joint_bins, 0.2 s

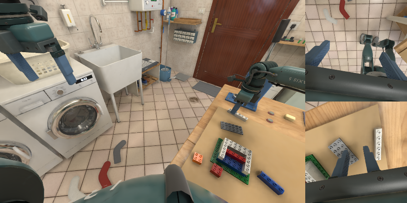R joints 98 44 -110 70 -79 78 -29, 563 -326 91, 0 0 -100, 80 -60 0, 32. L joints -6 121 32 113 128 -98 36, 333 328 336, 0 0 -100, 0 -100 0, 110. Torso joints 372. Base. Camera 112 14 488, 74 12 -66, 16 -99 0

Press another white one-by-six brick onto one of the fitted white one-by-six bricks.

118 119 130 89 132 128 110 73 128 128 128 128 128 128 128 255 128 128 128 128
